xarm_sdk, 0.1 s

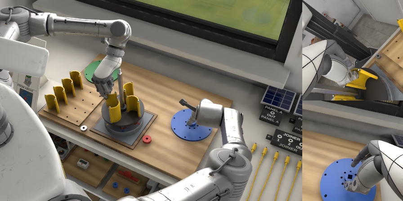R 707 162 64, -13 40 -91, 95 32 0, 25, tips 14 22 134, 17 80 136, 7 47 80, -11 44 71. L 466 366 165, 0 -21 -98, 96 27 -6, 0, tips 17 -43 134, 18 -57 136, 7 -48 68, -11 -47 60. Camera 39 -471 1086, 42 56 -72, 80 -60 0
right.set_servo_cartesian([707.0, 162.4, 63.9, 179.9, -25.1, 108.8])
right.set_gripper_position(206)
right.move_thumb(13.9, 22.0, 133.8)
right.move_index(16.6, 79.8, 135.6)
right.move_middle(6.7, 46.7, 79.9)
right.move_ring(-10.7, 43.5, 71.2)
left.set_servo_cartesian([465.5, 366.5, 165.1, -176.2, 11.7, 106.7])
left.set_gripper_position(0)
left.move_thumb(17.3, -43.2, 134.2)
left.move_index(17.7, -57.0, 135.5)
left.move_middle(7.1, -48.3, 68.0)
left.move_ring(-10.7, -47.0, 60.2)

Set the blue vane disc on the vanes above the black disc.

right.set_servo_cartesian([707.2, 162.4, 62.4, 179.9, -25.1, 108.8])
right.set_gripper_position(201)
right.move_thumb(14.5, 23.4, 133.8)
right.move_index(16.6, 77.8, 135.6)
right.move_middle(7.2, 46.8, 79.5)
right.move_ring(-10.7, 43.5, 71.3)
left.set_servo_cartesian([465.6, 366.5, 164.2, -176.2, 11.7, 106.7])
left.set_gripper_position(2)
left.move_thumb(17.3, -55.1, 129.9)
left.move_index(19.2, -44.8, 130.4)
left.move_middle(7.1, -48.1, 67.7)
